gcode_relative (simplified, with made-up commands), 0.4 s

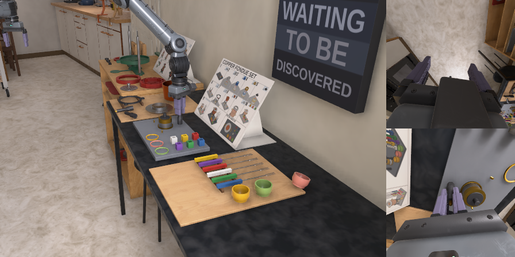R 131 -741 80, 0 0 -100, -98 18 0, 15. L 181 349 261, 0 0 -100, 50 -87 0, 94. Base. Camera -1086 -1457 633, 80 43 -41, 47 -88 1

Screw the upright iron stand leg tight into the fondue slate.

T1 G91 G1 X-0.4 Y0.4 Z-0.1 A0.1 B0.0 C-25.6 S8.3
